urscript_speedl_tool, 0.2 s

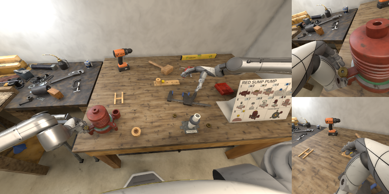R 257 425 485, -59 79 -18, -31 -1 95, 104, tips 8 -18 128, 25 121 130, 6 121 130, -12 122 126. L -360 598 276, 22 96 18, 66 -1 -75, 31, tips 15 -27 134, 25 -74 136, 7 -74 136, -11 -44 71. Base. Camera 689, 0 76 66, 100 0 0

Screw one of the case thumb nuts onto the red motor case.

speedl(in_tool([-0.001, 0.002, 0.000, 0.00, 0.00, 0.00]), a=5) # right
rq_move(0) # right
set_thumb([0.000, 0.000, 0.000]) # right
set_index([0.000, 0.000, 0.000]) # right
set_middle([0.000, 0.000, 0.000]) # right
set_ring([0.000, 0.000, 0.000]) # right
speedl(in_tool([0.000, 0.000, 0.002, 0.00, 0.00, -1.60]), a=5) # left
rq_move(178) # left
set_thumb([0.000, 0.000, 0.000]) # left
set_index([0.000, 0.000, 0.000]) # left
set_middle([0.000, 0.000, 0.000]) # left
set_ring([0.000, 0.000, 0.000]) # left
set_base([0.000, 0.000, 0.00])
